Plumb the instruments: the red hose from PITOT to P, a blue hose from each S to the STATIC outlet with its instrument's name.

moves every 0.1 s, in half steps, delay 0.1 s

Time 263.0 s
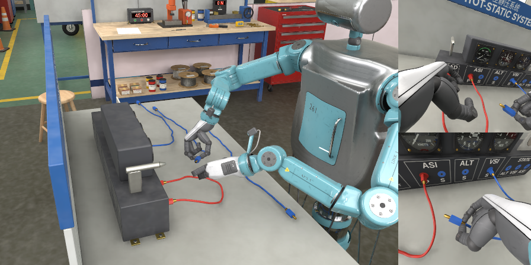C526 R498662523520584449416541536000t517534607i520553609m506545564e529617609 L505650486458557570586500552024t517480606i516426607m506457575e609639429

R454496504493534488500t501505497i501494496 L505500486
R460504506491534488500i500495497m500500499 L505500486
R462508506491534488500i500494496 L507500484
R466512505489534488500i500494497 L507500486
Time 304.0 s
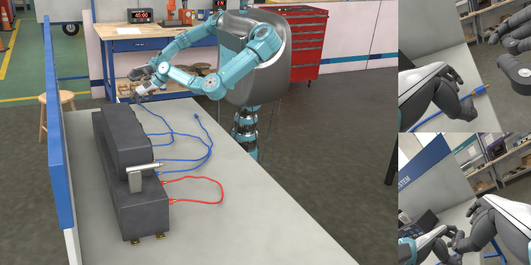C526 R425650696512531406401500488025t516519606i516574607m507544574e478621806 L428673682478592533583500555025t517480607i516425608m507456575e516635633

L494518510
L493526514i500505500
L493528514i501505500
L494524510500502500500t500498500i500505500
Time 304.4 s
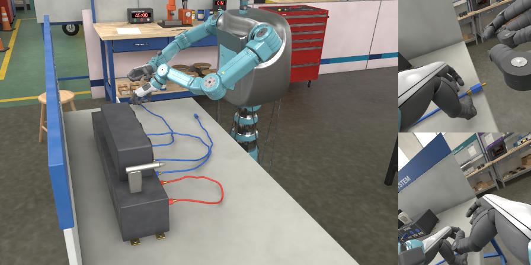C526 R425650696512531406401500488025t516519606i516574607m507544574e478621806 L427677684479592533584500555018t517477607i517430608m507456575e516635635

L496518504t501498500i501505500
Lt501497500i501505500
Lt501497500i501505500
Lt500496500i500505500
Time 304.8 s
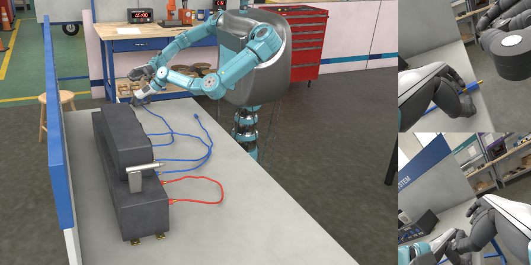C526 R425650696512531406401500488025t516519606i516574607m507544574e478621806 L426680685479592533584500554012t518474606i518437608m507456575e516636638

Lt500496500i500505500
Li500505500
Lt500496500i501505500
Lt500496500i501505500
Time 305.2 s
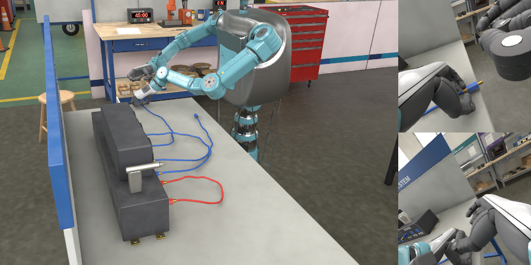C526 R425650696512531406401500488025t516519606i516574607m507544574e478621806 L426680685479592533584500554005t518470606i518443608m507456575e516636638

Lt500496500i501505500
L500496500500498500500t499496500i500505500
R498500500 L502486498500496500500t500499499i500501499m500500499
L504466494500490500500t500496497i501503497m500500497e494490490
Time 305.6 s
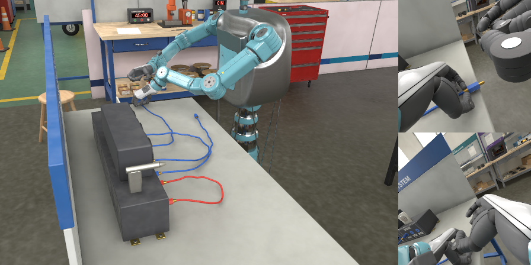C526 R425650696512531406401500488025t516519606i516574607m507544574e478621806 L426679685479592533584500555001t518467607i519446609m507456575e516636638

L505452484500484500500i501503497
L514454461502476498500t500497498m500500497
L523464435502470498500t500497499i500504499m500500497
L532476412502468498500m500500497
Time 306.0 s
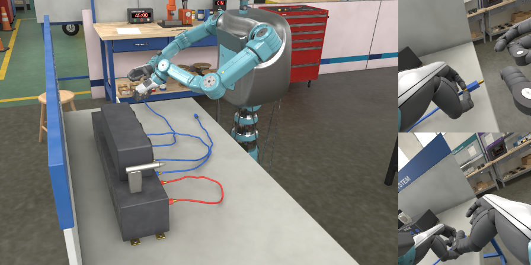C526 R425650696512531406401500488025t516519606i516574607m507544574e478621806 L428670679475592530575499566000t518466606i519446607m507456571e515634635

L536482400500468498500t500496498i501505498m500500497e528508447
L537486396500466498500t500494497i501507497m500500497e530506445
L538486398502466498500t500493497m500500497e532504449
L538488398502466498500i501508496m500500497e532504453
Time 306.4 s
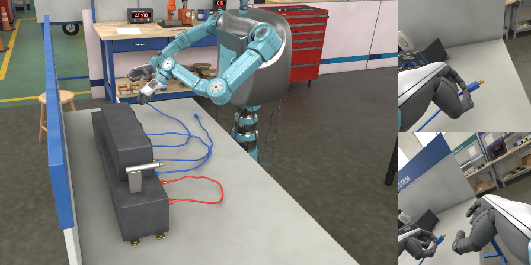C526 R425650696512531406401500488025t516519606i516574607m507544574e478621806 L437666655468592524554497584000t518466606i519446608m507456567e523637621

L537486396502466498500t501491496i502509495m500500497e532502455
L535486396502466498500m500500497e532500457
L536488398502466498500t501492496i502508496m500499498e530498459
L534490400500466498500t500494497i500506497m500499498e528496463
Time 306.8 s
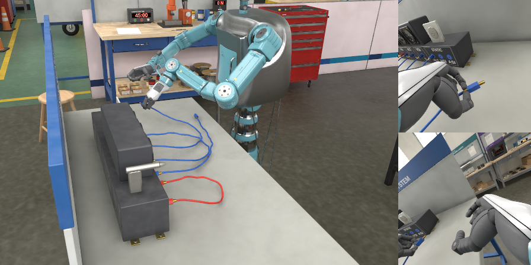C526 R425650696512531406401500488025t516519606i516574607m507544574e478621806 L444663632464592517532495595000t518466607i521447608m507456564e530637611

L530492403500466500500t500496498i499504498m500499499e527494469
L522498411502466500500m500500501e519494477
L514506417502466500500
R502502490 L507514424502466498500i500505497
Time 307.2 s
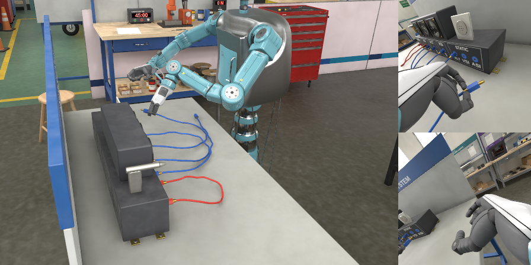C526 R425650696512531406401500488025t516519606i516574607m507544574e478621805 L449663613461592509507494600000t518466607i520446609m507455564e535636606

R501504478 L503516428502464498500
R504506464 L501516430502466500500
R506508450 L499516432500466502500
R505512432 L497516432500468500500
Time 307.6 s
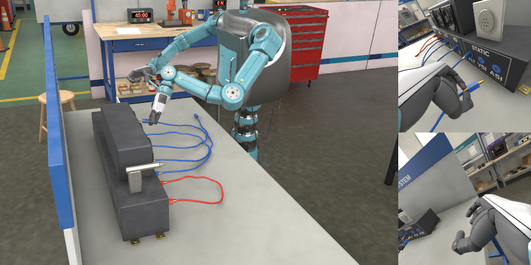C526 R426651688512531406401500488025t516519606i516574607m507544574e476624800 L449666597460592500481492598000t518466607i519447609m507455564e534635606

R506514418e477526433 L495516438500470500500t500495498
R508516404e478528421 L488510450500478500500
R509518395e482530409 L482506465500486500500i501506497
R511520391e488530400 L481502479i501505497
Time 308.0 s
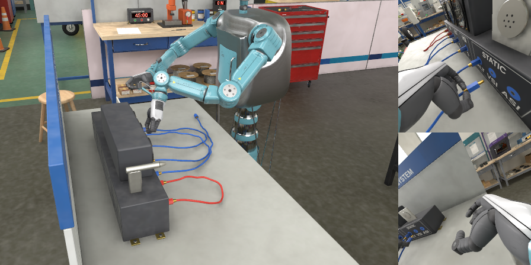C526 R427655669512531406401500488025t516519606i516574607m507544574e471630783 L447669586461592494465492593000t517466607i519447609m507455564e529633608

R511518391e495526398 L486500491
R510516399e502522404 L492498496500500502500
R508514412e506516412
R507512428e507510426
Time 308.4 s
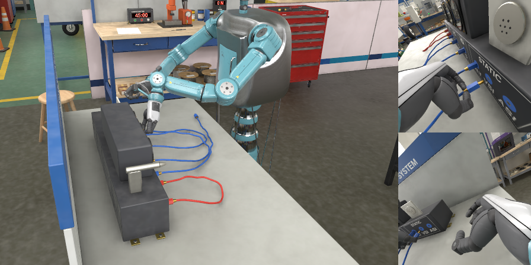C526 R429658647512531406401500488025t516519606i516574607m507544574e471635763 L445669584461592494464491593000t517466607i519446609m507455564e527632608

R505508442
R504508460
R501504474
R501502488
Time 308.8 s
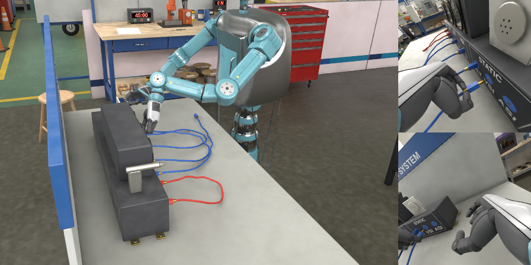C526 R430660638512531406401500488025t516519606i516574607m507544574e472636754 L445669584460592494464491593000t517466607i519446609m507455564e527632608

hold
R500502500
hold
hold
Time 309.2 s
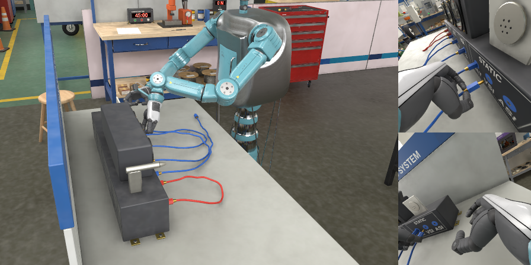C526 R430660637512531406401500488025t516519606i516574607m507544574e473636752 L445669584460592494464491593000t517466607i519446609m507455564e528632608

L494500500
L490498498
L486498499
L486498497
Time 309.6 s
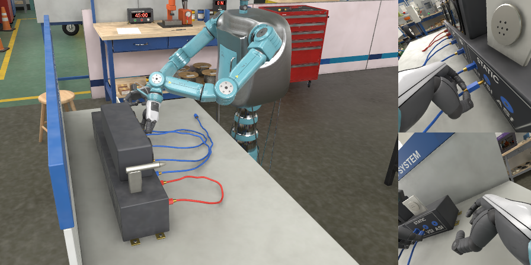C526 R430660637512531406401500488025t516519606i516574607m507544574e473636752 L443669584461592494464491593000t517466607i519446609m507455564e526631609

L488498497
L492498496
L496500498
hold
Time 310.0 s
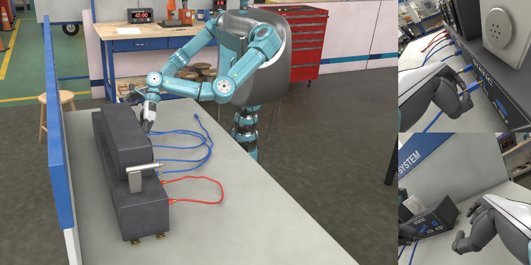C526 R430660637512531406401500488025t516519606i516574607m507544574e473636752 L442668584461592494464491593000t517466607i519446609m507455564e524630610

hold
L496494500t501492496i502508495
L496490500t502489494i503511493
L494490500t502487493i503513492
L492490500t502485492i503514491m500500499
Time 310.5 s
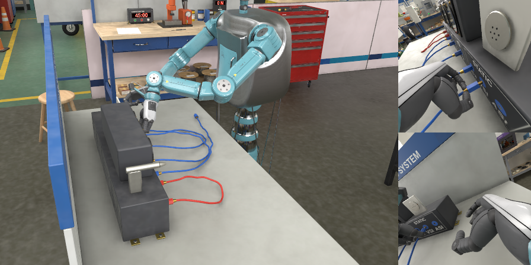C526 R431660637512531406401500488025t516519606i516574607m507544574e473636752 L441667584461592493464491593000t517465606i519447608m507455564e524629610

L488492499i503514491
L482494497
R498500500 L480494497
L476492497
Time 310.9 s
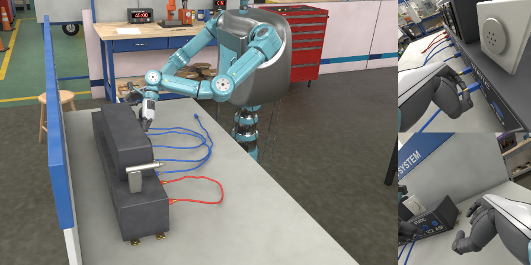C526 R431660637512531406401500488025t516519606i516574607m507544574e473636752 L440666583461592493464491593000t517465606i519447608m507455563e522628611

L472490495
L472490495
L476488497
L476488497
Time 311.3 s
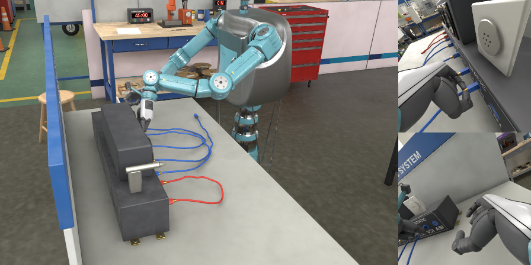C526 R431660637512531406401500488025t516519606i516574607m507544574e473636752 L439666583462592494463491593000t517465606i519447608m507455563e520626612

hold
hold
L484492499
L492496498e504496492
L496498500
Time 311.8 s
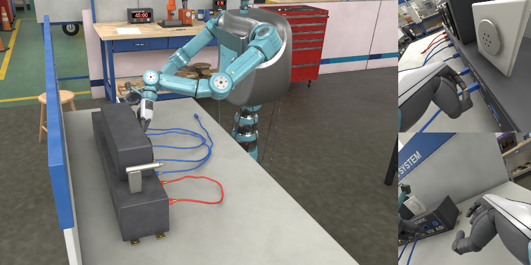C526 R431660637512531406401500488025t516519606i516574607m507544574e473636752 L439666583461592493464491593000t517464606i519447608m507455563e521627611

L498500500
L500500502
L502500502
L502500502
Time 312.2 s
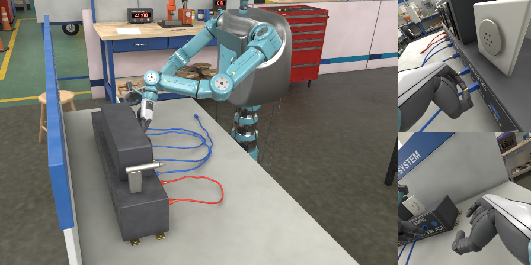C526 R430660637511531406401500488025t516519606i516574607m507544574e473636752 L439667583460592493464491593000t517465606i519447608m507455563e522627610

hold
L502500502
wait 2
Lt501492495i501506494m500500502
Lt500505500i499491498m500501507
Lt499514500i498480499m499500507
Lt498516501i497479500m499501505
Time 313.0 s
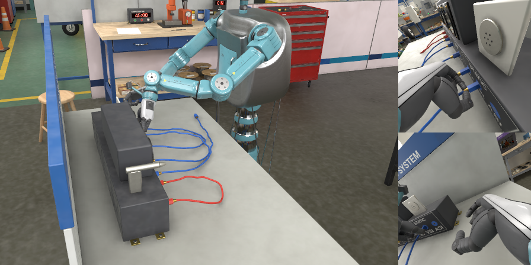C526 R430660637512531406401500488025t516519606i516574607m507544574e473636752 L439667583460592494464491593000t518465606i519445607m507456565e522627610

Li498485501m500500502
Lt499505500i499495500m500501504
Lm500500504
hold
